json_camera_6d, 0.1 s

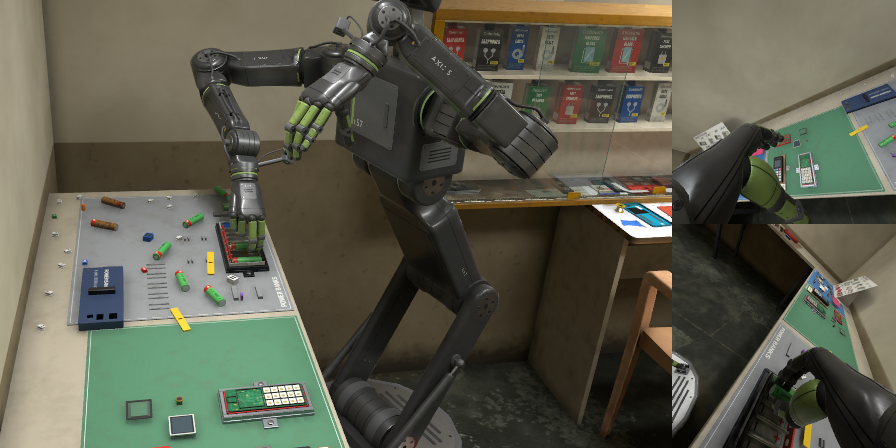R -184 43 1738, -8 90 43, 24 43 -87, 13, tips 15 32 124, 24 59 125, 7 59 125, -10 43 56, -22 42 51. L -26 -130 1281, -7 90 43, 83 -19 53, 96, tips 15 12 123, 21 -106 124, 4 -106 125, -13 -107 122, -28 -104 102. Base. Camera 840, 7 -90 -43
{"right": {"position": [-0.184, 0.043, 1.738], "rotation": [0.967, -0.033, 0.252, 0.241, 0.432, -0.869], "gripper": 0.013, "thumb": [0.015, 0.032, 0.124], "index": [0.024, 0.059, 0.125], "middle": [0.007, 0.059, 0.125], "ring": [-0.010, 0.043, 0.056], "little": [-0.022, 0.042, 0.051]}, "left": {"position": [-0.026, -0.130, 1.281], "rotation": [-0.558, -0.393, 0.731, 0.827, -0.185, 0.532], "gripper": 0.096, "thumb": [0.015, 0.012, 0.123], "index": [0.021, -0.106, 0.124], "middle": [0.004, -0.106, 0.125], "ring": [-0.013, -0.107, 0.122], "little": [-0.028, -0.104, 0.102]}, "base": [0.000, 0.000, 0.000]}

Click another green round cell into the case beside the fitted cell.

{"right": {"position": [-0.183, 0.046, 1.739], "rotation": [0.968, -0.031, 0.248, 0.236, 0.432, -0.870], "gripper": 0.000, "thumb": [0.017, 0.049, 0.119], "index": [0.022, 0.051, 0.122], "middle": [0.006, 0.051, 0.121], "ring": [-0.010, 0.043, 0.056], "little": [-0.021, 0.041, 0.052]}, "left": {"position": [-0.026, -0.130, 1.281], "rotation": [-0.558, -0.394, 0.731, 0.827, -0.185, 0.532], "gripper": 0.096, "thumb": [0.015, 0.012, 0.123], "index": [0.021, -0.106, 0.124], "middle": [0.004, -0.106, 0.125], "ring": [-0.013, -0.107, 0.122], "little": [-0.028, -0.104, 0.102]}, "base": [0.000, 0.000, 0.000]}
